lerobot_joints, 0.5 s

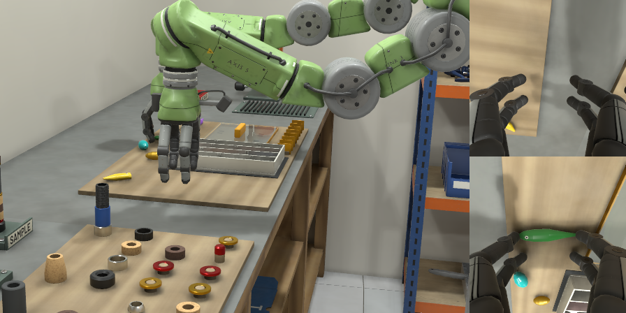R joints 0 27 39 27 146 114 -41, 634 -179 825, -1 6 -100, -100 -7 0, 81, tips 18 -48 147, 18 49 147, -18 43 147, -18 -42 147. L joints 5 7 40 68 116 153 21, 544 236 870, 0 0 -100, 0 100 0, 63, tips 18 40 146, 18 -40 146, -18 -39 146, -18 39 146. Torso joints 695. Base. Camera 320 1562 1262, 9 -96 -26, -99 -10 3
{"right_j1.pos": -0.3, "right_j2.pos": 27.5, "right_j3.pos": 38.8, "right_j4.pos": 26.8, "right_j5.pos": 145.8, "right_j6.pos": 114.2, "right_j7.pos": -41.1, "right_grip.pos": 64, "right_thumb_x.pos": 18.3, "right_thumb_y.pos": -48.1, "right_thumb_z.pos": 146.7, "right_index_x.pos": 18.4, "right_index_y.pos": 48.9, "right_index_z.pos": 146.7, "right_middle_x.pos": -18.4, "right_middle_y.pos": 42.9, "right_middle_z.pos": 146.8, "right_ring_x.pos": -18.4, "right_ring_y.pos": -41.9, "right_ring_z.pos": 146.8, "left_j1.pos": 4.8, "left_j2.pos": 7.5, "left_j3.pos": 39.6, "left_j4.pos": 68.0, "left_j5.pos": 115.7, "left_j6.pos": 153.1, "left_j7.pos": 20.7, "left_grip.pos": 50, "left_thumb_x.pos": 18.4, "left_thumb_y.pos": 39.6, "left_thumb_z.pos": 146.4, "left_index_x.pos": 18.4, "left_index_y.pos": -39.6, "left_index_z.pos": 146.2, "left_middle_x.pos": -18.4, "left_middle_y.pos": -39.2, "left_middle_z.pos": 146.3, "left_ring_x.pos": -18.4, "left_ring_y.pos": 39.3, "left_ring_z.pos": 146.2, "t1.pos": 695.0, "forward.pos": 0.0, "left.pos": 0.0, "turn_left.pos": 0.0}

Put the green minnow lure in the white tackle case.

{"right_j1.pos": -0.6, "right_j2.pos": 25.6, "right_j3.pos": 45.1, "right_j4.pos": 27.0, "right_j5.pos": 142.2, "right_j6.pos": 120.8, "right_j7.pos": -44.2, "right_grip.pos": 62, "right_thumb_x.pos": 18.3, "right_thumb_y.pos": -47.1, "right_thumb_z.pos": 146.7, "right_index_x.pos": 18.4, "right_index_y.pos": 47.0, "right_index_z.pos": 146.7, "right_middle_x.pos": -18.4, "right_middle_y.pos": 43.7, "right_middle_z.pos": 146.8, "right_ring_x.pos": -18.4, "right_ring_y.pos": -43.0, "right_ring_z.pos": 146.8, "left_j1.pos": 4.8, "left_j2.pos": 7.4, "left_j3.pos": 39.7, "left_j4.pos": 68.1, "left_j5.pos": 115.7, "left_j6.pos": 153.1, "left_j7.pos": 20.7, "left_grip.pos": 50, "left_thumb_x.pos": 18.4, "left_thumb_y.pos": 40.4, "left_thumb_z.pos": 146.2, "left_index_x.pos": 18.4, "left_index_y.pos": -39.9, "left_index_z.pos": 146.1, "left_middle_x.pos": -18.4, "left_middle_y.pos": -39.3, "left_middle_z.pos": 146.3, "left_ring_x.pos": -18.4, "left_ring_y.pos": 39.4, "left_ring_z.pos": 146.1, "t1.pos": 695.0, "forward.pos": 0.0, "left.pos": 0.0, "turn_left.pos": 0.0}
